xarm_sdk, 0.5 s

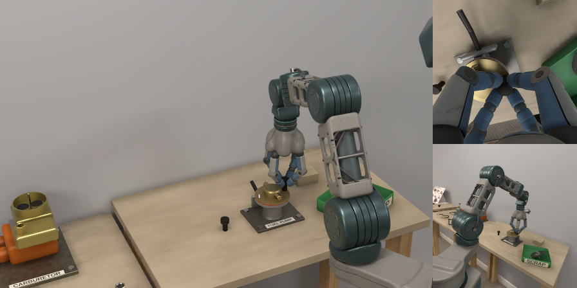R 590 -179 111, 0 0 -100, -100 -8 0, 16, tips 0 -18 156, 18 0 156, 0 17 156, -17 0 157. Base. Camera -460 1125 1142, 62 -62 -48, -72 -69 -4
arm.set_servo_cartesian([590.2, -179.4, 111.4, 179.8, 0.3, -85.4])
arm.set_gripper_position(86)
arm.move_thumb(0.0, -17.7, 155.8)
arm.move_index(17.9, 0.0, 156.1)
arm.move_middle(0.0, 17.5, 156.2)
arm.move_ring(-17.2, 0.0, 156.8)
base.move(0.0, 0.0, 0.0)

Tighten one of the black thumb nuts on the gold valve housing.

arm.set_servo_cartesian([590.8, -179.5, 112.9, 179.8, 0.3, -72.3])
arm.set_gripper_position(110)
arm.move_thumb(0.0, -21.1, 155.9)
arm.move_index(21.4, 0.0, 156.3)
arm.move_middle(0.0, 20.9, 156.4)
arm.move_ring(-20.6, 0.0, 157.0)
